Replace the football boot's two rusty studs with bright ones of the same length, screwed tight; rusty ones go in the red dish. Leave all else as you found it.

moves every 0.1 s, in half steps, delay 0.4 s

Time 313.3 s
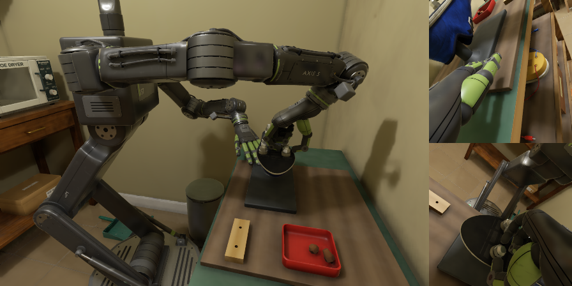C522 R543560386499600500403499525013t518527606i518567607m506543574r490540566l479539560e499504365 L527598454506599485474516595029t556396574i526359601m504346601r482355597l460377585e471568540

R500498500500514500500t500498500i500499500
R500498500500526500500t500501498i500497498m500500498r500500499l500501498
R500498500500548500500t501504497i501495497m500500497r500500497l501500497
R501498498500570500500t501503498i501496498m500500497 Lm500526521
R501498496501590498500t501504499i501495499m500500497r500500497l501500497e460494428
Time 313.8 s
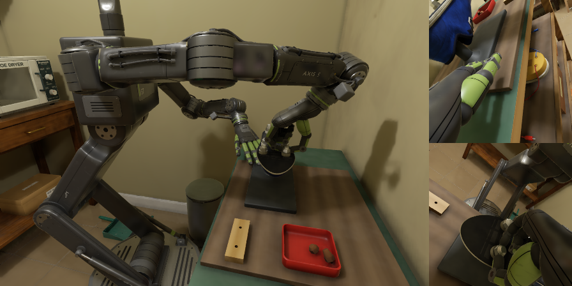C522 R543560387499600500404499528006t517531607i518561608m506543574r490540566l479539560e499504364 L527598454506599485474516595029t556396574i526359601m504346602r482355597l460377585e471568540

R501498496501606498500t500504499i501494498m500500497r500500497
R500498496500614500500t500505498i501493497m500500497l500500497
R500500496500612500500t500506497i501492496m500500497r500500497l500500498e420492411
R500500496501610498500t500507496i501491495m500500497l500500498
R500498496501606498500m500500497r500501497l500501498e427476439
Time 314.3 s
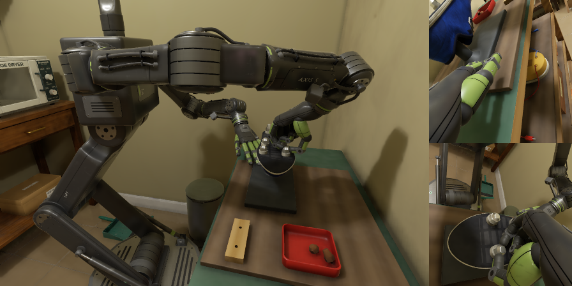C522 R544560386500600499447501585005t518532606i518561608m507543570r490540562l479539556e490504348 L527598454506599484474516595029t556396574i526359601m504346602r482355597l460377585e471568540

R497498497503594499500m500500497l500501498
R497498497501582498500 Lm501526520
R499498497501574498500e467460486
R498498499501568498500i502490495m500501498r500501499l500501499
R496498499500564500500 Li500501500
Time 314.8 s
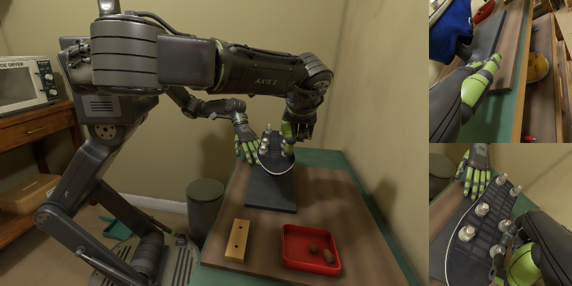C522 R544560386499600499543501590005t518533606i518561608m507543565r490540558l479540553e471500330 L527597454506599485474516595029t556396574i526359601m504347602r482355597l460377585e471568540

R496500500500560500500e496488500 Li500497496
R496500500499562502500m500501500r499501499l500501499e500514496
R496500500499570502500e508532496
R496500500500578500500e519532505 Lm500525520
R496500500500586500500
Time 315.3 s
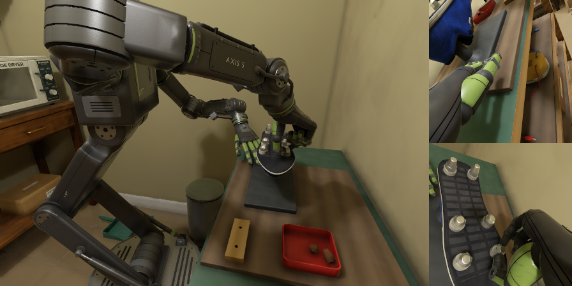C522 R544560385500600500588500547005t518533606i518561608m507544563r490541557l478541551e465491328 L527597454506599485474516595027t556396574i526361603m505347602r482355597l460377585e471568540

R496500500499600502500
R497500501497610501500e573484561 Li500501500
R497500503497612501500 Li501497496
R497500503497614501500 Lm501525520
R497500501499614502500e568504581
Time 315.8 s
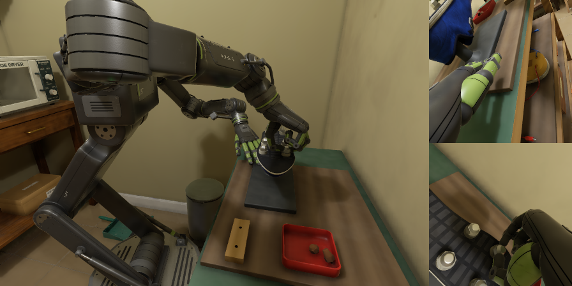C522 R543560385500600500596500471005t518533606i518561608m507545563r490542556l478542551e473496332 L527597454506599485474516595028t556396574i526359600m504347602r482355597l460377585e471568540

R497502503499612502500e557488583 Lm501524520
R499502504499614502500e547474586 Li500501500
R499502502499614502500e539472585 Li500497496
R499502502499612502500e531484573 Li500497496
R501500503500602500500e524502556 Lm501525521
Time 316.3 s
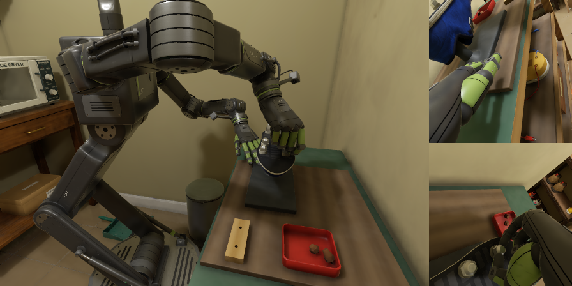C522 R543560385500600500532500405005t518533606i518560608m507545563r490542556l478542551e488495348 L527597454506599485474516595028t556396574i527359600m504347602r482355597l460377585e471568540

R501500503502576501500e515510533
R500500500502548501500e509506521
R500500500502522501500t500506498r500501500
hold
hold
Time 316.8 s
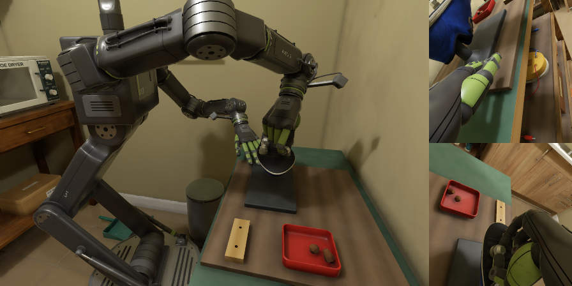C522 R543560386500600499434499425005t518533606i518561608m507545563r490542556l478542551e499491369 L527598454506599485474516595029t556396574i526360601m505346601r482355597l460377585e471568540

Rt500504498i501494497
R500496500500498500500t500501500i500499500
R500484500500488500500t500498500i500502500 Lm500526521
R498472499499476502500t500496500i500504500
R498466499499454502500t500495500i500505499
R498466499500430500500m500499504r500499502l500499501e479456482 Lm500526521
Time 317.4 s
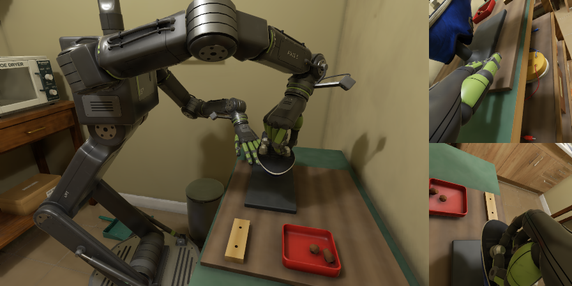C522 R543560386500600499427499431005t518533606i518561608m507545563r490543556l478542551e499491370 L527598454506599485474516595029t556396574i526360601m505346601r482355597l460377585e471568540

R498476499500412500500m500498507r500500504l501498505e472456471
R498488499500402500500m500498507r500499504l500498504e468466459
R500494500500396500500m500500506r500498507l501498506e464474448
R501494498500394500500m500500505
R500494500500394500500r500499505l501499504e449486430
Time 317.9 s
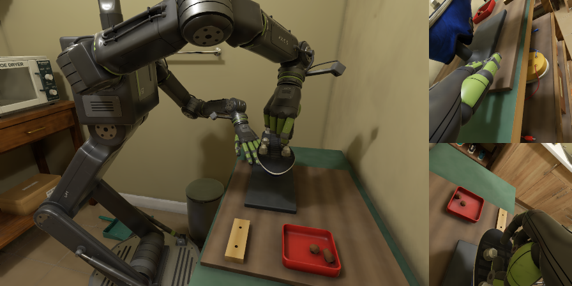C522 R543552386500600499472499404012t518528606i518566608m507544566r490542558l478541552e494482365 L527598454506599485474516595029t556396574i526359601m504346602r482355597l460377585e471568540

R498494499500394500500
R498494499499392502500
R500494500500394500500e434538414
R500494500500396500500
R501496498500402500500
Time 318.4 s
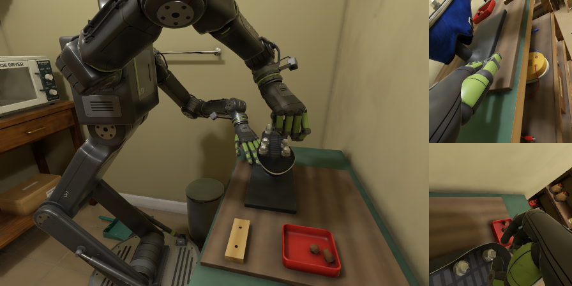C522 R543551386500600499566500425012t518528606i518566608m507543574r490540565l479539559e482477348 L527598454506599485474516595029t556396574i526359601m504346602r482355597l460377585e471568540

R501496498500412500500
R501496498502422501500e466520470
R503496499502428501500
R502494501501428498500
R502496501500428500500e503544491
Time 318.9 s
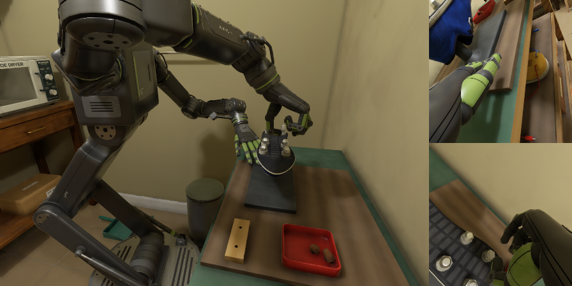C522 R543550386500600498600500509012t518528606i518566608m507543574r490540566l479539559e466487330 L527597454506599485474516595029t556396574i526359601m504347602r482355597l460377585e471568540

R503496499500428500500e513558494
R501498498500424500500
R500496500498418499500
R501496503498410499500 Li500501500
R501496503500400500500 Li500497496
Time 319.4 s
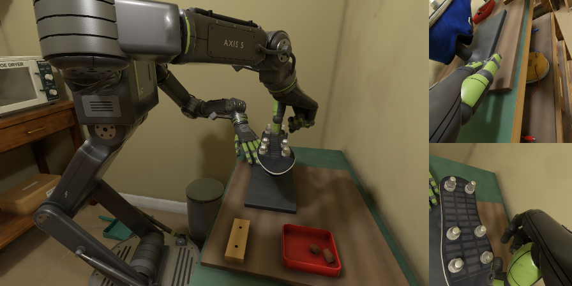C522 R543549386499600500571501570012t518528606i518566608m507543574r490540566l479539559e465496327 L527597454506599485474516595029t556396574i526359601m504347602r482355597l460377585e471568540

R499496502500394500500e575508562
R499494502500392500500 Lm501526521
R501494503498392499500
R499496502498392499500e571496592
R500496500497400501500
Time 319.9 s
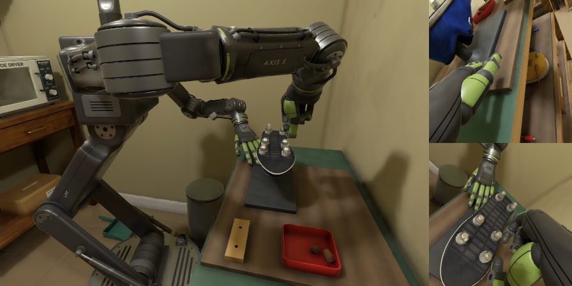C522 R543548386500600500491500600012t518528606i518566608m507543574r490540566l479539559e480502337 L527597454506599485474516595028t556396574i526360601m504347602r482355597l460377585e471568540

R500494500496418500500e542476577 Li500501500
R497496501496434499500e523452560 Li501497496m500526521
R498494499498442499500e515440559
R500496496498450499500e512450554
R501496496498462499500e506466541
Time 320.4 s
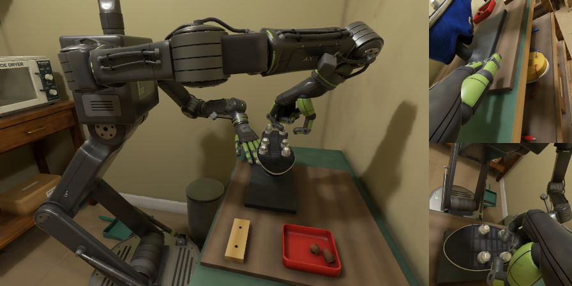C522 R543547386499600501415499553012t518528606i518566608m507543574r490540566l479539559e496500359 L527598454506599485474516595028t556396574i526360601m505346602r482355597l460377585e471568540

R501498498500478500500 Li500501500
Li500497496
Li500497496
hold
hold
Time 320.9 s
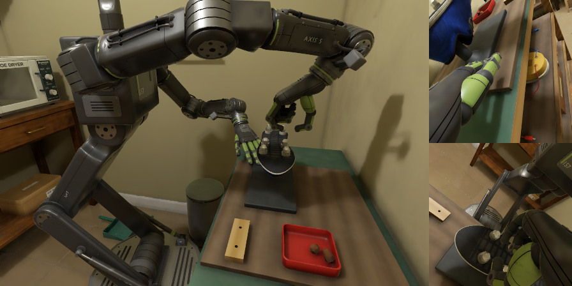C522 R544546386499600500401499515012t518528606i518566608m507543574r490540566l479539559e499489370 L527598454506599485474516595028t556396574i527360601m504346602r482355597l460377585e471568540

Rt500497504i499504506m499500504 Lm500527521
Rt500487514i500516516m498505523
Rt499473518i502530517m498529544
Rt498467513i503531510m501552545
Rt499474504i502521501m503553528 Lm500526521
Rt498487499i504509499m501538509
Rt499494498i503503499m500519500
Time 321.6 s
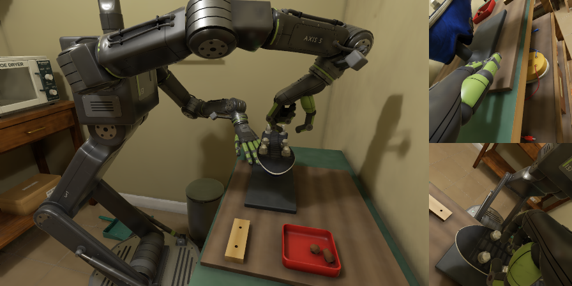C522 R544547386499600500401499515025t518520616i517577620m504544588r490540566l479539559e499489370 L527597454506599485474516595028t556396574i526360601m504347602r482355597l460377585e471568540

Ri503501500
Rt499506501i501493501m500494499
R498500499t500516501i501485501m500488500
R498502499m500488500
R500506500t500512500i500489500m500488500
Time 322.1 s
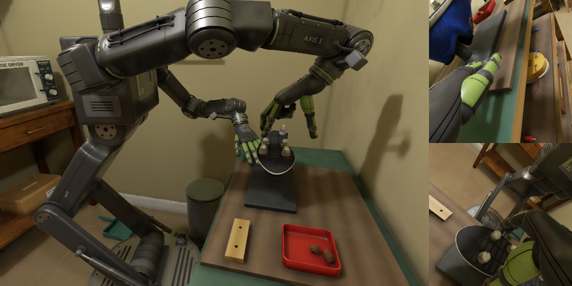C522 R544547386499600500401499515096t516489623i523605624m506605626r490540566l479539559e499489370 L527597454506599485474516595028t556396574i526360601m504347602r482355597l460377585e471568540

R500508500t500511500i500489500m500488500
R498508499t499514500i500489500m500488500
R498508499t500513500i500489500m500488500e500512494
R498514499t500510500i500488500m500488500
R498520499t500509500i500488500m500488500
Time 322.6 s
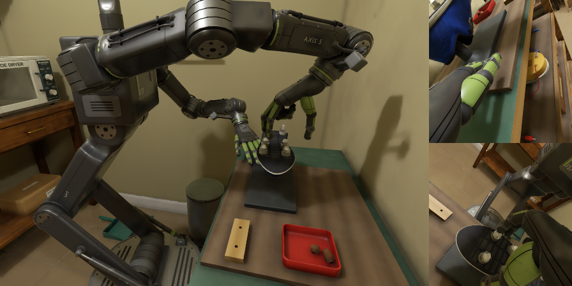C522 R544547386499600500401499515072t516504624i524590625m506592625r490540566l479539559e499490370 L527597454506599485474516595028t556396574i526359601m504347602r482355597l460377585e471568540

R497524501t500499500i500499500m500499500
R499526502t501512497i499494498m500494498r500500499l500501499
R500520500t500503500i500497500m500496500r500500501l500500501
R500514500m500496500l500500501
R498508499t500501500i500499500r500500501
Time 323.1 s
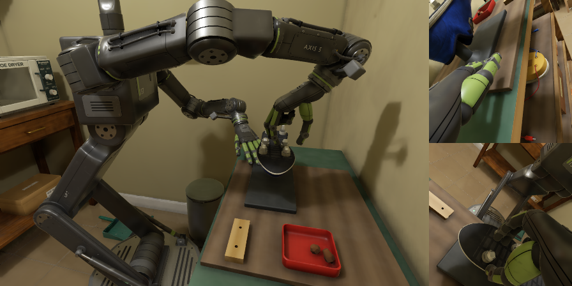C522 R543552386499600500401499515033t515522625i524570626m506571625r490540566l479539559e499493369 L527597454506599485474516595028t556396574i526359601m504347602r482355597l460377585e471568540

Rt502521494i499490497m500490497r500500497l500501498
Rt500501500i500499500m500499500r500500499l501500500
Rt500508498i500495499m500496499r500500498l501500499
Rt499493502i501505502m500498502r500500501l500500501
Rm500497501r500500501
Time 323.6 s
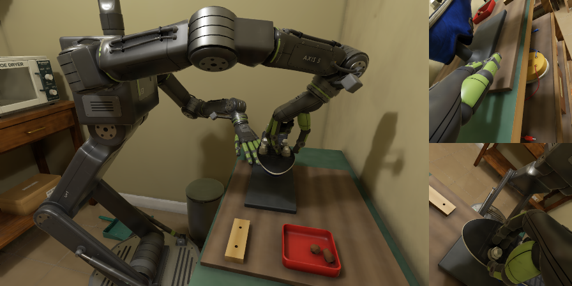C522 R543557386499600500401499515025t515527624i523567625m506568625r490540567l478539560e500495369 L527597454506599485474516595028t556396574i526359601m504347602r482355597l460377585e471568540

R500498500498502499500m500497501l500500501 Li500501500m501526521
R500498500t500502500i500498500m500499500 Li500497496
R500498500500504500500t501511497i499493498m500496498r500500498l501500498
R498498499500514500500t502517495i499491497m500493496r500500497
R498500499500526500500t501516495i499492497l501500497
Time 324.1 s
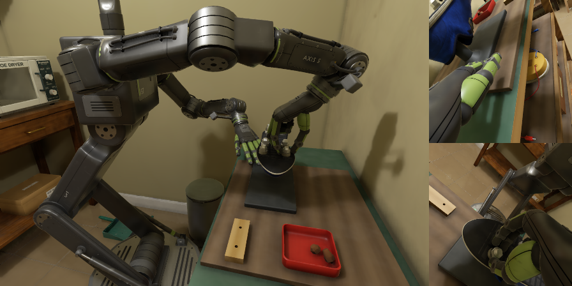C522 R543556386499600500401499515020t515529624i524566626m506562625r490540566l478539559e499495369 L527597454506599485474516595028t556396574i526359601m504347602r482355597l460377585e471568540

R498500499500548500500t501508498i500497499m500496498r500500497l501500497 Li501497496
R499498497501570498500r500500497 Li500501500
R496498499501592498500i499498500l500500498 Li501497496m500526521
R496498499503608499500m499494498r500500497l500500498e446514399
R498498499503616499500t503510497i499497500l500500498
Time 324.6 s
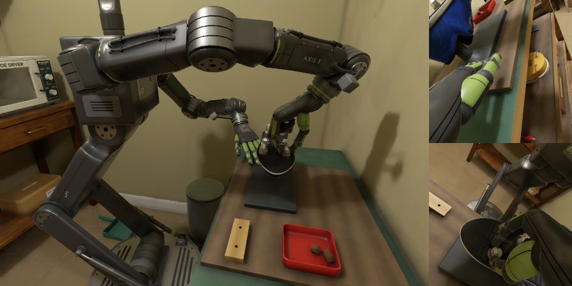C522 R543557386499600499405500530011t515534623i524560624m507560624r490540563l479539557e498496365 L527597454506599485474516595029t556396574i526359600m505347602r482355597l460377585e471568540

R498498499500618500500t503512496i499496499m499494498r500501497l500501498
R498498499500616500500t503513496i499495498m500493497l500501498 Li500501500
R497498501501614498500i499494498m500491497r500501498e417478431 Li500497496
R497498501501602496500r500501498l500501499 Li500497496
R497498501501586498500l500501499e451460476
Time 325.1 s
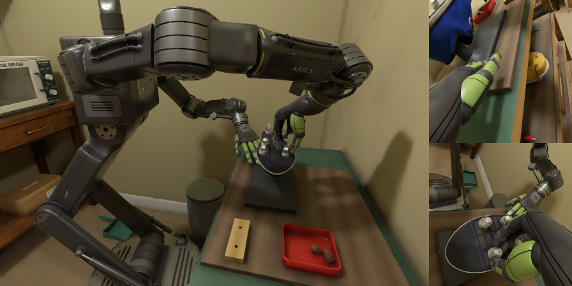C522 R543557385500600499469501595011t514535623i523561625m506561625r490540559l479539554e483497341 L527597454506599485474516595029t556396574i527359600m505347602r482355597l460377585e471568540

R499498502501576498500
R499498502501566498500t504513496m499490496r499502499l500501499
R499498502500560500500t504511497i500496499m499492496e490442516
R499498502500556500500t504512496i499495498m499492496
R499500502500554500500i499494498e502462518 Lm500525520
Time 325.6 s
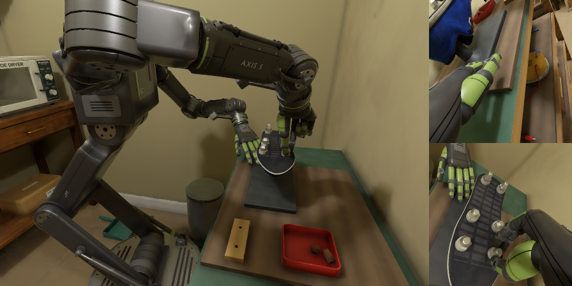C522 R543557386499600499559501581011t514535623i523560625m507561626r490541556l478541551e467488330 L527597454506599485474516595028t556396574i526360601m504347602r482355597l460377585e471568540

R499500504499558502500t503513496e505498504
R499500502499562502500e511518500
R499500502500566500500m500491496e516528497
R499500502500572500500t504513496e527536501
R501500503502590501500t504511496m500492496e549528524
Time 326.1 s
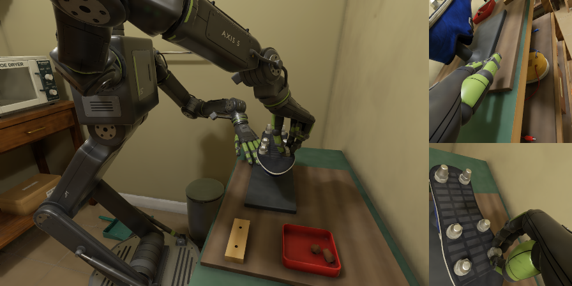C522 R543557386500600499590500543010t515535623i523561625m506560625r490543556l478542551e465477333 L527597454506599485474516595028t556396574i526360601m504347602r482355597l460377585e471568540

R501500503500604500500t504513496m499491496 Lm501525520
R501500503499598502500
R501500503499578502500
R499500502499544502500m500492496
R500500500499516502500
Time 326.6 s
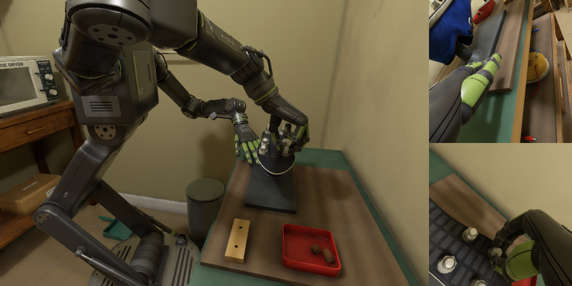C522 R543556386500600500595500467010t515535623i523560625m506560625r490543556l478542551e476484338 L527597454506599485474516595028t556396574i526360601m504347602r482355597l460377585e471568540

hold
Lm501524520
Rt503510497i499496499m500495498
R501500503500498500500t501503499i500499499m500499499
R503498503500492500500t500499500i500501500m500501500e496494499
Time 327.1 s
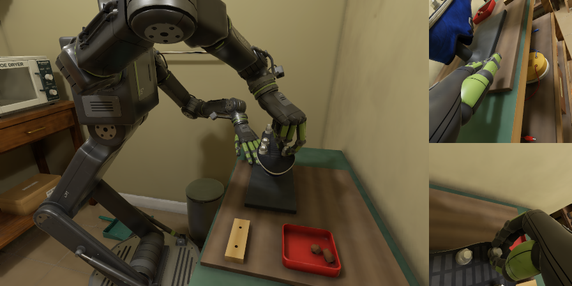C522 R543556386500600499570499428010t515535624i523560625m506559625r490543556l478542551e483483346 L527597454506599485474516595028t556396574i526360601m504347602r482355597l460377585e471568540

R503496503500472500500t500496500i500503500m500504500e484494486
R501494503500450500500t500495500i500504500m500505500 Lm501525520
R499494502502420501500
R496498500502398501500t500498500i500501500e435522433
R494500498500404500500t500498500i500501500m500502500r500498504l501498504e441536440
R496502499501426498500i500501501r500499504l500499503
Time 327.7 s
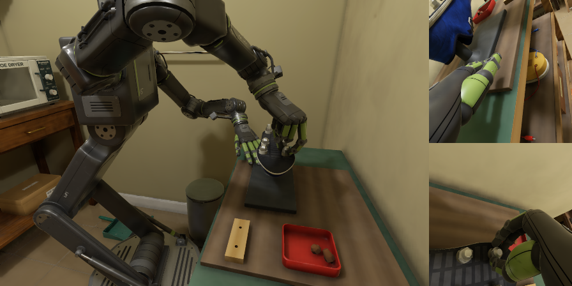C522 R544556386500600499580499439015t514532624i523562625m506562625r490543556l478542551e479483342 L527598454506599485474516595029t556396574i526359601m505346602r482355597l460377585e471568540

R500504500501460498500t500498501r500498507l501498506
Ri500501501r500500504
R501498503500498500500r500500504l500500503
Rm501501500r500500502l500500502
Rt501500500r500500502
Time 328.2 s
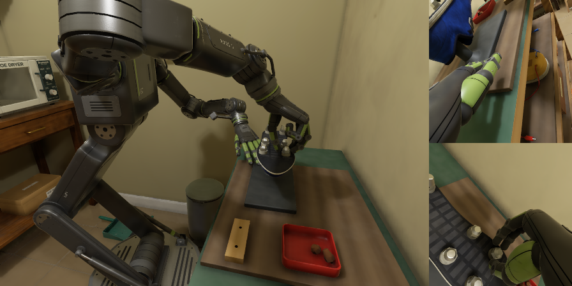C522 R543556386500600499599500512023t514528624i523566625m506566625r490542559l478540554e467490329 L527597454506599485474516595028t556396574i526359601m504347602r482355597l460377585e471568540

Rt501506500i500494500m501496501r500499503l501499502
R498500499500502500500m500493501r500499502 Li500501500m500524520
Ri500493500m500495500 Li500497496
R499500502500502500500t500505500i500495500m500494500
R499500502499506502500t500506498i500496499m500496498
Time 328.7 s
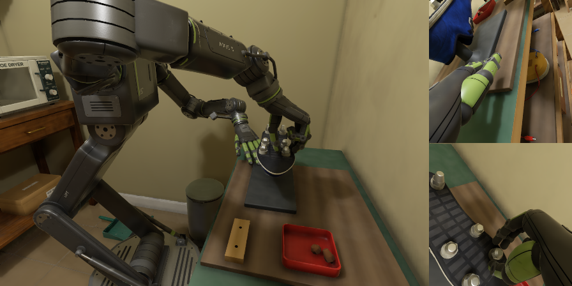C522 R543556386500600499599500514023t515528625i523565626m507566625r490541565l478539559e467490329 L527597454506599485474516595028t556396574i526359601m504347602r482355597l460377585e471568540

R499500502500514500500t501515495i499493497m499492496r500500497l500501498
R499500502500524500500t502523490i498489495m499488493l501500497
R499500502500538500500t503522491m499489495r500500497
R502500501500554500500i498491497m499488495r500500497l501501497 Li500501500
R503500499499580502500i498492497m499486494r500500497l501501498e551480546 Li501497496
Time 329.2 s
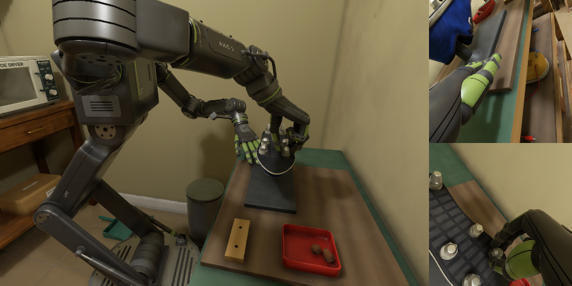C522 R543557386500600499600500508011t515533624i524559626m507561625r490540566l479539559e467490330 L527598454506599485474516595029t556396574i526359601m504346602r482355597l460377585e471568540

R503500497499602502500t503521492i498492497m499485494l500500498
R503500497500610500500r500500497l500500498e572484578
R501500496500614500500t503522491i499491497l500500498
R500502496499614502500t506525489i499492497m499485493r500501497l500501498e561506578 Li500501500
R500502496499606502500t507526488m499483492l500501498 Li500497496
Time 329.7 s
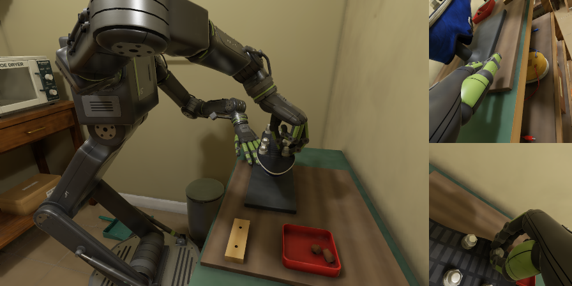C522 R544556387500600499586500448008t515536623i523556625m506561625r490540561l479540555e479487340 L527598454506599485474516595028t556396574i526360601m504346601r482355597l460377585e471568540

R498500495500582500500t509525489i499495498r500501498e533510550 Li500497496m500526521
R495500496500554500500t511523490i499497498m498485493r500501499l500501499
R495500496502526501500t512522491i499499499r500501499l500501499
R495500496502508501500t513520493i499500500m498485494r500501499
Rt508518494i499497499m499487495r499501499
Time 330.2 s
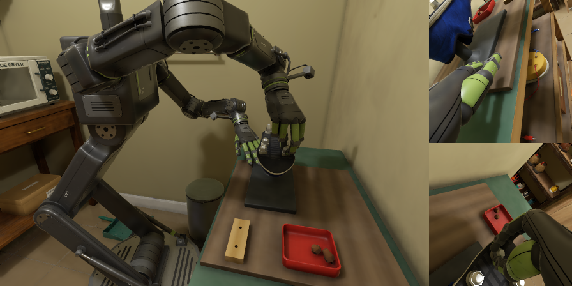C522 R545556386500600499507499400006t509537623i523552623m508563626r490541557l478541552e493488358 L527598454506599485474516595028t556396574i526360601m505346601r482355597l460377585e471568540

Rt508519493i499496498m499486495r499501499
Rt506514496i499498499m500490497r500501500
Rt502504499i500499500m500497499r501500500
Rt500499500i500502500m500502500
Rt500497500i500504500m500504500
Rt501495500i501508501m500506500r500499501l500500501
Rt504492500i501514502m500507499r499499502l500499501 Lm500526521
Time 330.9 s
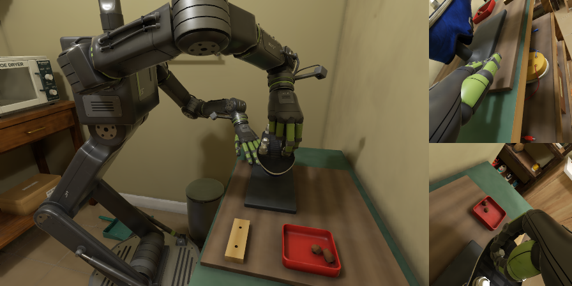C522 R544556386500600498495498400006t508536623i523551623m507562626r490543556l478542551e494488360 L527598454506599485474516595029t556396574i526360601m504346602r482355597l460377585e471568540

Rt505493501i501517503m500504500r499498506l501498505
Rt505496501i500515502m500499500l500499503
R498498499i500504501m500497500l501499506
R497498501i500498500r500500502
R496496500t501500500r500500502l501499504
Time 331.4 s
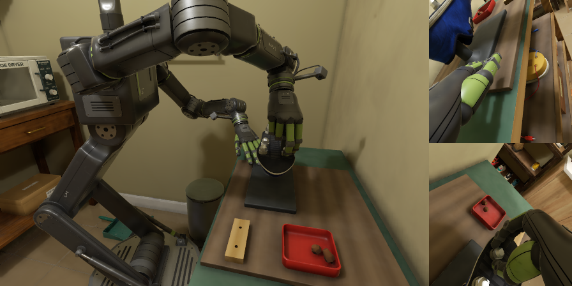C522 R544557386500600499494499400024t511528623i524564625m506570625r490541558l478541552e494488360 L527597454506599485474516595028t556396574i526360601m504346602r482355597l460377585e471568540

Rm500499500r500500502
Rr500500502
Rr500500502
hold
hold
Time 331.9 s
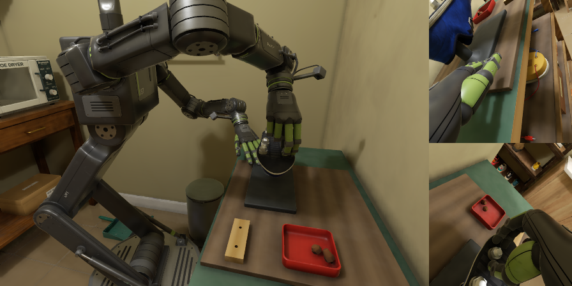C522 R543556386500600499495499400025t514527624i524567625m506567625r490540564l479539559e494488360 L527598454506599485474516595029t556396574i526359601m504346602r482355597l460377585e471568540

R502500501500498500500
R504500500500492500500
R504498501500472500500
R500494500500448500500 Lm500527521
R498492499500420500500e465482451
R497494501500398500500e451484435
R496500500500392500500
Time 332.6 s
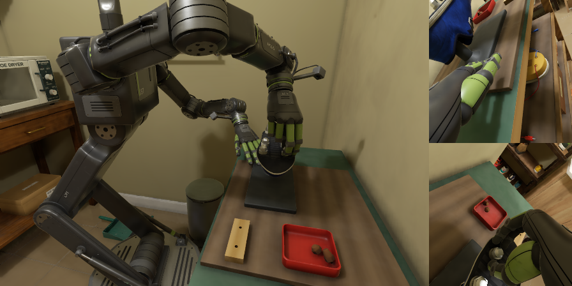C522 R544556386500600499505499400025t515527624i524567625m506567625r490540566l479539559e493488359 L527598454506599485474516595029t556396574i526359601m505346602r482355597l460377585e471568540

R496506500500404500500 Lm500526520
R497504501500444500500 Li500501500
R499500502500482500500 Li500497496
Lm501525520
hold
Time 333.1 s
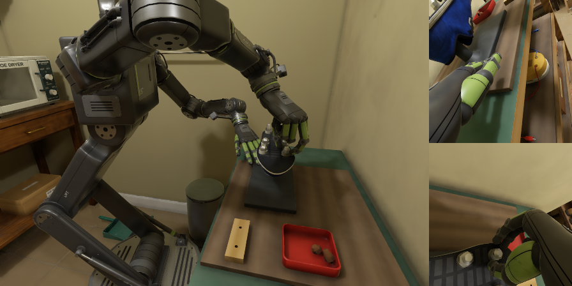C522 R544556386500600499574500433025t515527624i524567625m506567625r490540566l479539559e484486345 L527597454506599485474516595028t556396574i526359601m504347602r482355597l460377585e471568540

hold
R498500499i500499500m500499500 Lm501525520
Rt500510500i500490500m500495500 Li500501500
R500500500500502500500i500495500m500495500e502494505 Li501497496
R500498500500504500500t500504500i499495500m500495500
R500498500500506500500t501499500i499497500m500495500
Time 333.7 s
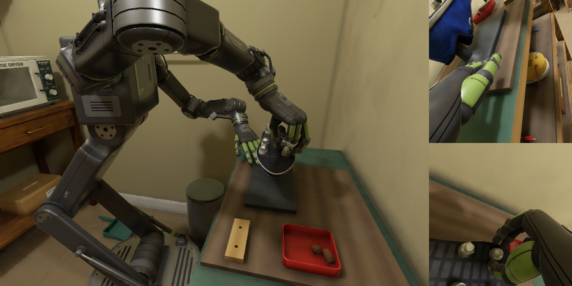C522 R543556386500600499584500446025t515527624i524567625m506567625r490540566l479539559e479487340 L527597454506599485474516595028t556396574i526359600m504347602r482355597l460377585e471568540

R500498500500512500500t501507498i499496499m500496498 Lm501524520
R499500502500522500500t503522492i499490496m499491495r500501498l500500498 Li500501500
R499500502500536500500t504533486i498486494m499487493r500500497 Li500497496
R502500501500552500500l501500497 Li500497496
R503500499500580500500t503523491i498491497m499489495r500500497e543498556
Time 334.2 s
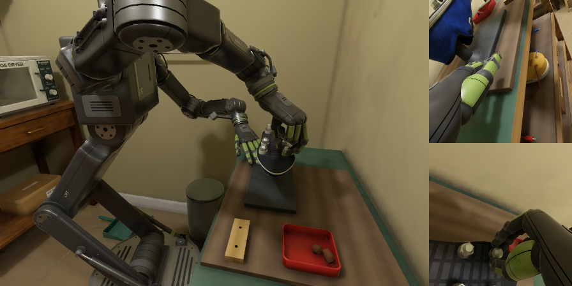C522 R543556386500600499581500441013t515532625i523559626m506561626r490540566l479539559e480486341 L527597454506599485474516595028t556396574i527359600m505347602r482355597l460377585e471568540

R501500496500600500500t502522490m499487494r500500497l501501497 Lm500525521
R500500496500600500500t505525488i498493497m499484492
R498500495500584500500t507527487i498493497m499483492r500500497l500500498e531512548 Lm500526521
R496500494500548500500t510529487i498494497m499480491l500500498
R493500495501518503500t513529487i499495498r500501497l500500498
